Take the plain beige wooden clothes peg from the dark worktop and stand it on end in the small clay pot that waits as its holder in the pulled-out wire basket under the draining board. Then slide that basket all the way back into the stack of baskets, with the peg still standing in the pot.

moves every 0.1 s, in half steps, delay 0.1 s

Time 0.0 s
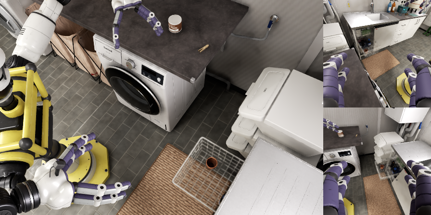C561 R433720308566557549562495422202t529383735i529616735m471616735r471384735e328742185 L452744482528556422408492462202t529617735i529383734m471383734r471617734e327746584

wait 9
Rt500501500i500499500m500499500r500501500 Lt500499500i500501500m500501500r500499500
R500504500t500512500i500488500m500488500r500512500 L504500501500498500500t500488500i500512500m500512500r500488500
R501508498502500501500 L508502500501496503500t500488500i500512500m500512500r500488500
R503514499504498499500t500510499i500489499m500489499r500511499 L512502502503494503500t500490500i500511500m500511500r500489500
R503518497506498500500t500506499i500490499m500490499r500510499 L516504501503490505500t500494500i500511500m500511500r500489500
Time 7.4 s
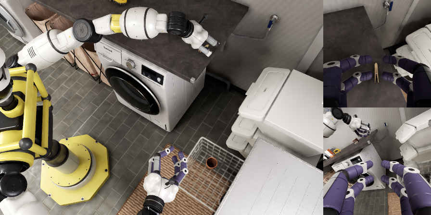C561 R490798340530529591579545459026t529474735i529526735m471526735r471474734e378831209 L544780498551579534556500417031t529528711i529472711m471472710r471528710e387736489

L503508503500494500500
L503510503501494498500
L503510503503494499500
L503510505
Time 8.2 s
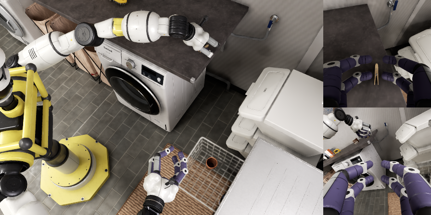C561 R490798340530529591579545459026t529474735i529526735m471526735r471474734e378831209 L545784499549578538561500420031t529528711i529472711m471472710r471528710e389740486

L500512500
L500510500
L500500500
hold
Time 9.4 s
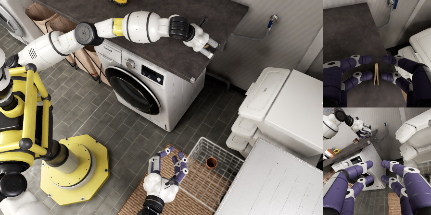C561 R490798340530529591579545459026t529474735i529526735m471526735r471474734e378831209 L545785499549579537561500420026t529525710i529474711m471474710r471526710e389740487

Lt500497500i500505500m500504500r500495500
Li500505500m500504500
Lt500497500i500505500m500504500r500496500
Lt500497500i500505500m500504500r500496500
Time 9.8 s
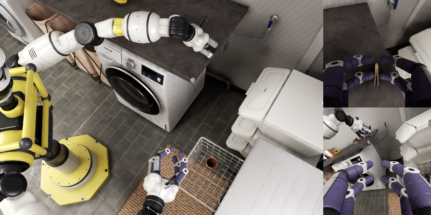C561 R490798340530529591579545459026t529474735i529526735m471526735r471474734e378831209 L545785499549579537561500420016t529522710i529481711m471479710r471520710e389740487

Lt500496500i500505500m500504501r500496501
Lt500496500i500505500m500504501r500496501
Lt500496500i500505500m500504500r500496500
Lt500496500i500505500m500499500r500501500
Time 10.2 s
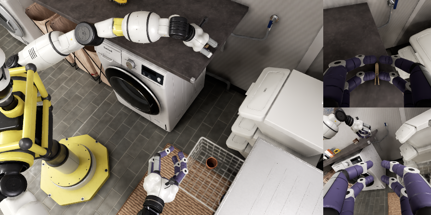C561 R490798340530529591579545459026t529474735i529526735m471526735r471474734e378831209 L545785499549579537561500420005t529517711i529487711m471483711r471517711e389740487

Lt500496500i500504500r500501500
Lt500496500m500499500
Lt500496500
Lt500500499i500502499m500501499r500499499
Lt500500499i500504498m500503499r500497499
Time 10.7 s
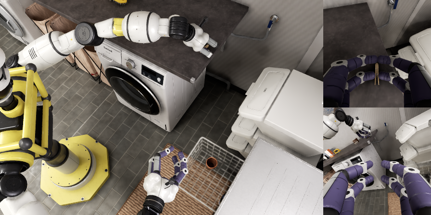C561 R490798340530529591579545459026t529474735i529526735m471526735r471474734e378831209 L545785499549579537561500420000t529513711i529490711m471482710r471517710e389740487

hold
Lt500498499m500503499r500497499
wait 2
L487502496
L469502492
L449502488
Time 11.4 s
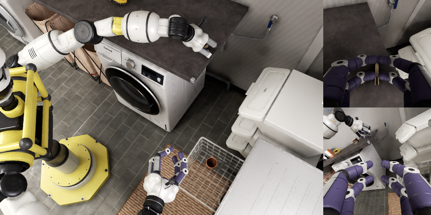C561 R490798340530529591579545459026t529474735i529526735m471526735r471474734e378831209 L543785499549578538561500421000t529513711i529491711m471483710r471516710e388738489

L435502486
L428502482
L426502481t500499499
L430502483
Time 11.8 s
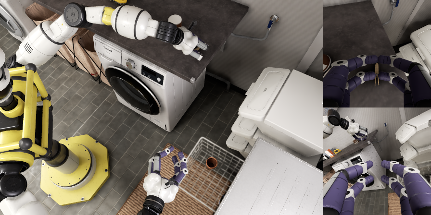C561 R490798340530529591580545459026t529474735i529526735m471526735r471474734e378831209 L530785496551577539561500420000t529513711i529491711m471483710r471516710e379724504

L428504484i500502498
L429504484e461460532
L429502484e462462528
L429502484i500502499e463466526
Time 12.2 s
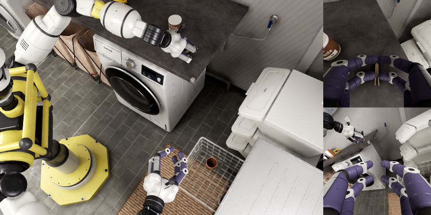C561 R490798340530529591579545459026t529474735i529526735m471526735r471474734e378831209 L515785492551577538560499420000t529513710i529491710m471483710r471516710e369713514

L435504486e468472523
L447504488t500503500i500497500m500499500r500501500e476480516
L465502491t500510500i500487500m500493500r500507500
L485502495t500514501i500482501m500490501r500511501
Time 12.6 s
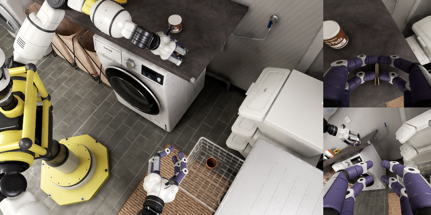C561 R490798340530529591579545459026t529474735i529526735m471526735r471474734e378831209 L502785489551577538560499420000t529515710i529489710m471483710r471517710e361706519

L495500496t500511500i500485500m500490501r500511501
L501494498499500504500i500492500m500491501r500509501
L501486498496500505500t500501500m500493501r500507501
L499486497493500510500m500497501r500503501
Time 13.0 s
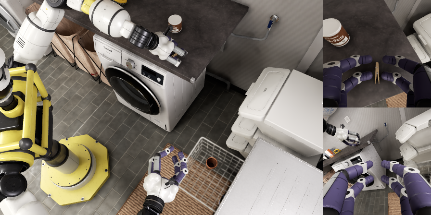C561 R490798340530529591579545459026t529474735i529526735m471526735r471474734e378831209 L501785488549579537560500420030t529528710i529472710m471471710r471528710e360705520

L494492494489500515500m500501500r500499500
L492502493485500521500m500503500
L490504493482500526500r500498500
L488500490479500527500
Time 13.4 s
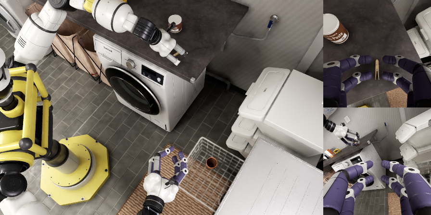C561 R490798340530529591579545459026t529474735i529526735m471526735r471474734e378831209 L498784487539587529560500420030t529528711i529472710m471472711r471529711e362708520

L488500490479498527500r500499500
L489502488479498529500
L488504490480500530500
L488504490481500528500
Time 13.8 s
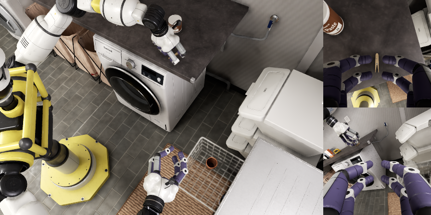C561 R490798340530530591579545459026t529474735i529526735m471526735r471474734e378831209 L495784484520597514560500420030t529528711i529472710m471472711r471528711e369716518

L488504490482500526500
L490504491482498524500
L492506491485498521500
L494504494491500516500
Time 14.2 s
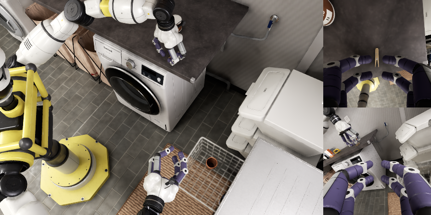C561 R490798340530530591579545459026t529474735i529526735m471526735r471474734e378831209 L492785481502600500560499420030t529528711i529472711m471472711r471528711e377725511

L495502496497500510500
L498500499498500506500
hold
L500500500502500501500
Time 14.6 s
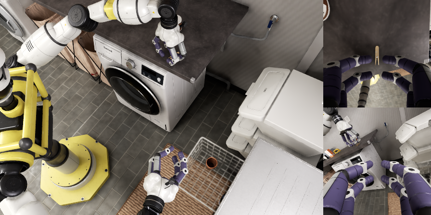C561 R490798340530529591579545459026t529474735i529526735m471526735r471474734e378831209 L490785480496600496560499420030t529528711i529472711m471472711r471528711e381729506

L500502500
hold
L502506501
L501510498500498500500
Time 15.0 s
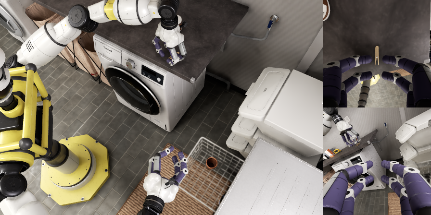C561 R490798340530529591579545459026t529474735i529526735m471526735r471474734e378831209 L491785480496600497560500420030t529528711i529472711m471472711r471528711e382730505

L501512498
L500512500502498501500
L500512500
L501512498
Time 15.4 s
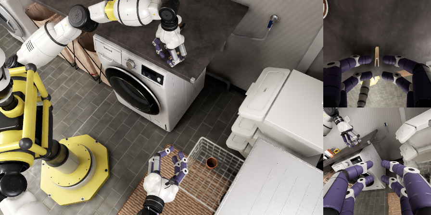C561 R490798340530529591579545459026t529474735i529526735m471526735r471474734e378831209 L491788480496600498561501421030t529528711i529472711m471472711r471528711e382730506

L500512500
L500510500
L500510500
L502508501
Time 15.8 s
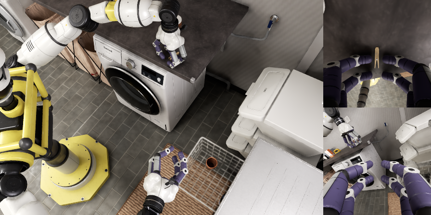C561 R490798340530529591579545459026t529474735i529526735m471526735r471474734e378831209 L491790480496600498561501421030t529528711i529472711m471472711r471528711e382731506

L500510500
L500500500
hold
hold
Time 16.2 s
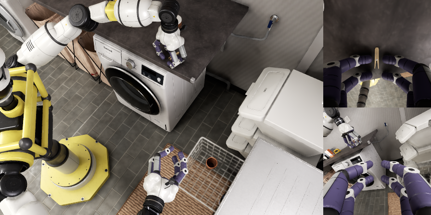C561 R490798340530529591579545459026t529474735i529526735m471526735r471474734e378831209 L491791480496600498561501421030t529528711i529472710m471472711r471528711e382731507

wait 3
L500502500
L500504500t500495500i500505500m500505500r500495500
hold
Li500505500m500505500r500495500
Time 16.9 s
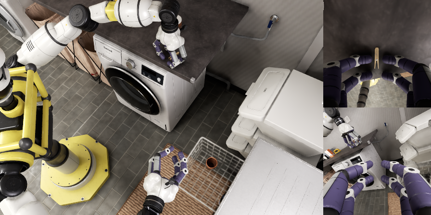C561 R490798340530529591579545459026t529474735i529526735m471526735r471474734e378831209 L491791480496600498561501421028t529526710i529473710m471473711r471527711e382731507

Lt500498500i500505500m500505500r500495500
Lt500498500m500505500r500495500
L500504500500500500500t500497500i500505500m500505500r500495500
Lt500497501i500504501m500505500r500495500
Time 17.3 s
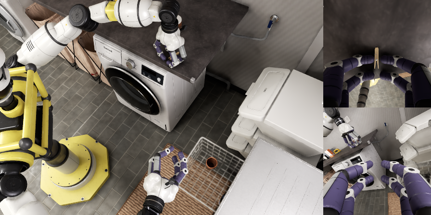C561 R490798340530529591579545459026t529474735i529526735m471526735r471474734e378831209 L491791480496600498561501421017t529522710i529479710m471480711r471520711e382731507

Lt500497501i500504501m500505500r500495500
L499502502t500496501i500505501m500505500r500495500
Lt500501500i500501500m500505500r500495500
Lm500505500r500495500
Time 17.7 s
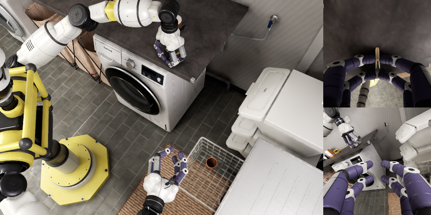C561 R490798340530529591579545459026t529474735i529526735m471526735r471474734e378831209 L491791480496600498561501421009t529518711i529484711m471486711r471514711e381730508

Lt500498499i500503499m500501499r500499499
Lt500496499i500505498m500503497r500497497
hold
Lt500496499i500505498m500503498r500497498
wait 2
L500492500501502498500
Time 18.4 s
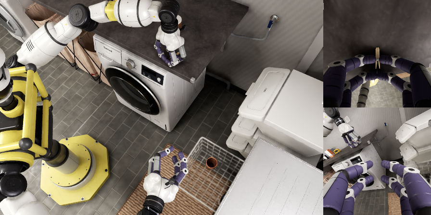C561 R490798340530529591579545459026t529474735i529526735m471526735r471474734e378831209 L491791480496600498561501421007t529517710i529484710m471489709r471511710e381731508

L501480498501504496500
L500466492500508492500
L504460480502514488500
L507458463503518482500
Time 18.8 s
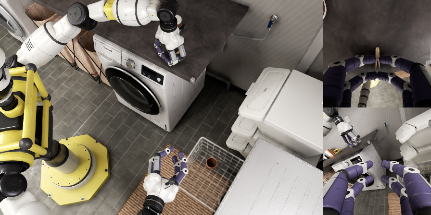C561 R490798340530529591579545459026t529474735i529526735m471526735r471474734e378831209 L491787479499600499558499419007t529517711i529484711m471489709r471511710e380728508

L511460445503522478500
L509470431504526474500
L507484425502530473500
L500508418498530474500e467476544
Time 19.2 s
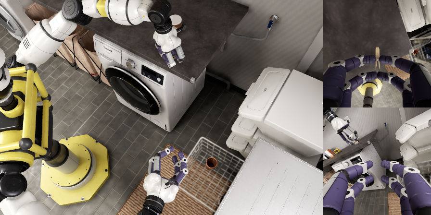C561 R490798340530529591579545459026t529474735i529526735m471526735r471474734e378831209 L494779469514599501544495411007t529517711i529484711m471489709r471511710e375721511

L496530413496532474500
L490542411493532475500
L487546408493532475500
L487552408493532475500
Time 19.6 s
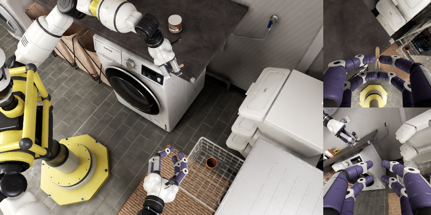C561 R490798340530529591579545459026t529474735i529526735m471526735r471474734e378831209 L494784451531595497522489403007t529517711i529484711m471489709r471511710e370717518

L487552406495530475500e492510533
L487554408495530475500e495508524
L487552408498530474500
L487554408498530472500
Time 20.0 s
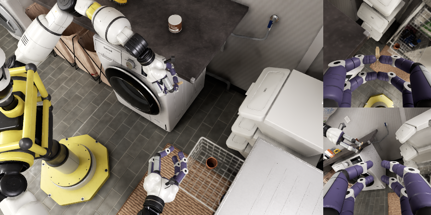C561 R490798340530529591579545459026t529474735i529526735m471526735r471474734e378831209 L492794431546588487498487401007t529517711i529484711m471489709r471511710e368718523

L487554406500530473500
L487552406501528471500
L487552406503528471500
L487554408503526470500e517506472
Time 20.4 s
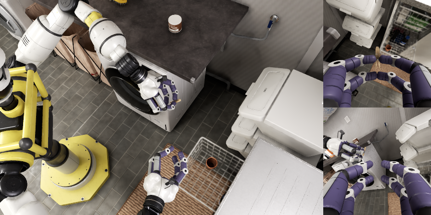C561 R490798340530529591579545459026t529474735i529526735m471526735r471474734e378831209 L491804412559578479476491403007t529517711i529484711m471489709r471511710e370720522

L487556406505526470500e521510465
L487556408506526468500e528524463
L488556409506524468500
L488552409505522470500
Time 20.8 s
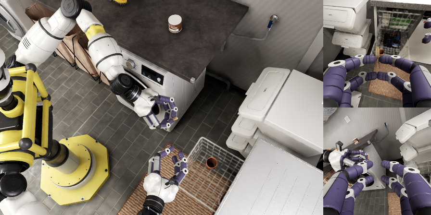C561 R490798340530529591579545459026t529474735i529526735m471526735r471474734e378831209 L489814392570565470458504409007t529517711i529484711m471489709r471511710e375722514

L488546404505520470500e548568460
L490532409503516478500e539554454
L491518414503510484500e531538447
L493502422e520518441
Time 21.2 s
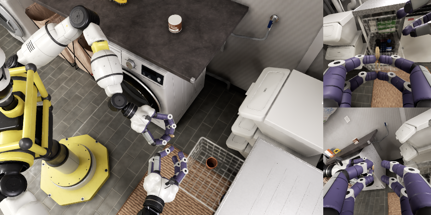C561 R490798340530530591579545459026t529474735i529526735m471526735r471474734e378831209 L487823372577552463448517416007t529517711i529485711m471489709r471511710e383733504

L493498429e512506447
L496496444498502499500e509506457
L499496464e506506473
L499496483e502500488
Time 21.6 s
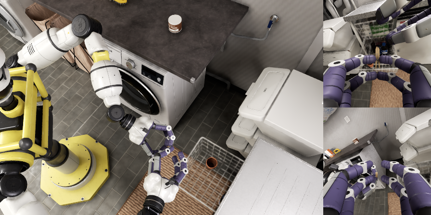C561 R490798340530529591579545459026t529474735i529526735m471526735r471474734e378831209 L486823358578550462447519417007t529517711i529485711m471489709r471511710e386735493

L500498494e500500500
hold
L500502500
hold
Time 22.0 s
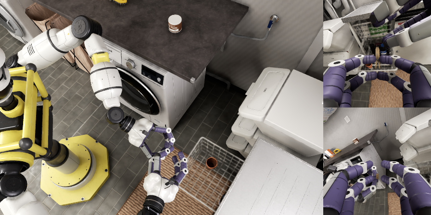C561 R490798340530529591579545459026t529474735i529526735m471526735r471474734e378831209 L486822355578550462447519417007t529517711i529485711m471489709r471511710e386735491

hold
R503504509500498500500
R506510521500494500500
R510516530502492501500
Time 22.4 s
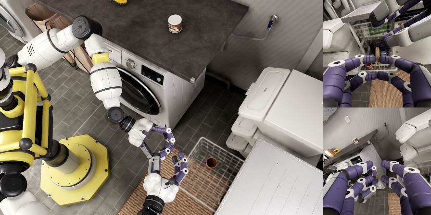C561 R490798341530529591580545460026t529474735i529526735m471526735r471474734e378831210 L486822355578550461447519417007t529517711i529485711m471489709r471511710e387735491

R510516530503492499500
R511512526503494499500
R508510521500494500500
R502506513
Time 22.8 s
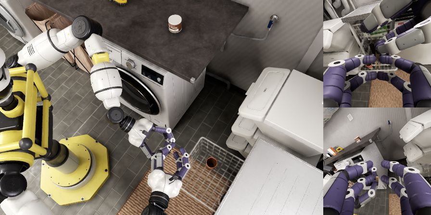C561 R492801347524528593582545465026t529474735i529526735m471526735r471474734e383835216 L486822355578550462447519417007t529517711i529485711m471489709r471511710e387735491

R501502504500500500500
hold
Rt500505500i500495500m500495500r500505500
hold
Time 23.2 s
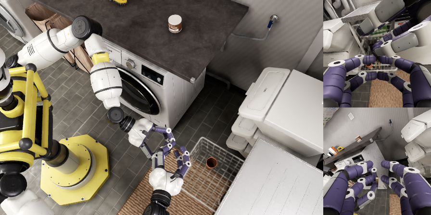C561 R492802349523528593583545466026t529474735i529526735m471526735r471474734e385836217 L486822355578550461447519417007t529517711i529485711m471489709r471511710e387735491

Rt500505500i500494500m500494500r500505500
Rt500505500i500494500m500494500r500505500
Rt500505500i500494500m500494500r500505500
Rt500505500i500494500m500494500r500505500
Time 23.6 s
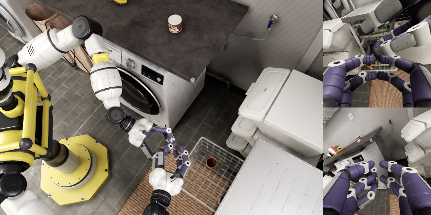C561 R492802349523528593582545466013t529481735i529519735m471519735r471480735e385836217 L486822355578550461447519417007t529517711i529485711m471489709r471511710e387735491

Rt500505500i500494500m500494500r500505500
Rt500505500i500494500m500499500r500501500
Rt500505500i500495500r500500499
Rt500501499i500497498m500494497r500505498
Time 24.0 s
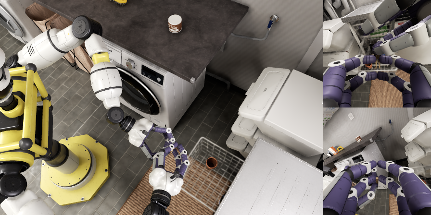C561 R492802349523528593582545466000t529488735i529512735m471515736r471483735e385836217 L486822355578550461447519417007t529517711i529485711m471489709r471511710e387735491

Rt500501498i500497497m500493497r500506498
hold
Ri500497499
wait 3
Lt500498499i500502499m500501499r500498499
Lt500500499i500501500m500501500r500499500
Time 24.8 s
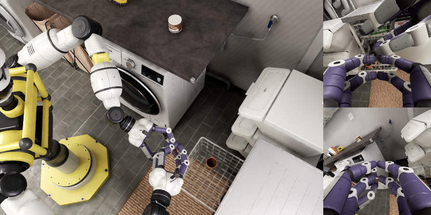C561 R492802349523528593582545466000t529488734i529511734m471515735r471484735e385836217 L486822355578550461447519417007t529517711i529485711m471489709r471511710e387735491

Lt500502500i500498500m500498500r500502500
Lt500504500i500496500m500496500r500505500
Lt500511501i500489499m500487500r500513500
Lt500512501i500487500m500484501r500516501
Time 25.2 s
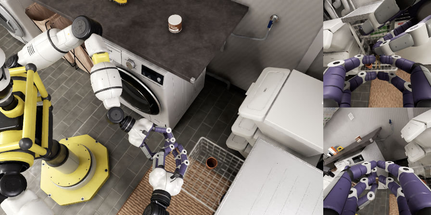C561 R492802349523528593582545466000t529488734i529511734m471515735r471484735e385836217 L486822355578550461447519417012t529520711i529482711m471487710r471513710e387735491

Lt500507500m500487501
Lt500502499i500496500
hold
Lm500499500r500501500
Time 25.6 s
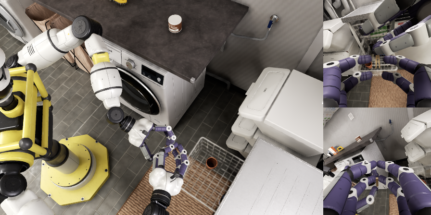C561 R492802349523528593582545466000t529488734i529511734m471515735r471484735e385836217 L486822355578550461447519417035t529530711i529470711m471471711r471529711e387735491

R508500496 L494502505t500499500
R518500489 L482504509
R532506485498502499500 L474500523
R545516484497504497500 L472492544
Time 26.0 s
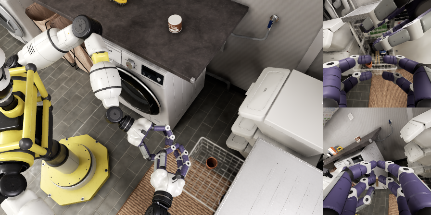C561 R495802347523528593582545466000t529488734i529511734m471515735r471484735e385836218 L483823356578550461447519417034t529530711i529470711m471471711r471529711e386735492

R553536491492508493500 L479478567e476474564
R556562503486512490500 L487466582e466464575
R556580509483518488500 L495456591e460460582
R555586511481520486500 L498454594e456462583
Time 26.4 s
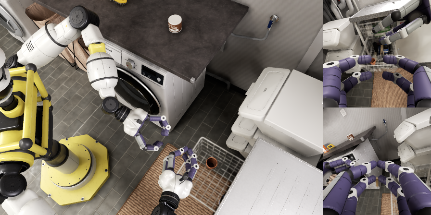C561 R506812346530533590583538459000t529488734i529511734m471515735r471484735e388836221 L479818371578549461447519417034t529530711i529470711m471471711r471530711e382731505

R553584510479520485500 L499458585e456466574
R553588512479520487500 L498464575e458470562
R555586513479518487500 L501472559t500508503i500488509m500488509r500512509e467476546
R553584512481518486500 L500482540t500514516i500479523m500479523r500521523e476482530
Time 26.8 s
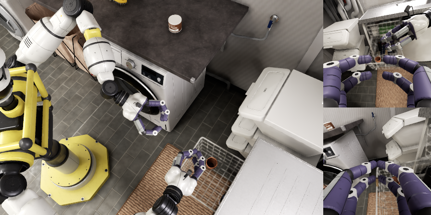C561 R518830348544541580579524444000t529488734i529511734m471515735r471484735e388838222 L478809388578549461447518417034t529530711i529470711m471470711r471530711e374725521

R551582510481518486500 L501490523t500530523i500475519m500474519r500526519
R550582509481518488500 L499496510t500533517i500470512m500470512r500530512
R548572508485516489500 Li500478504m500478504r500522504
R543568509488512492500 L500498500t500514502
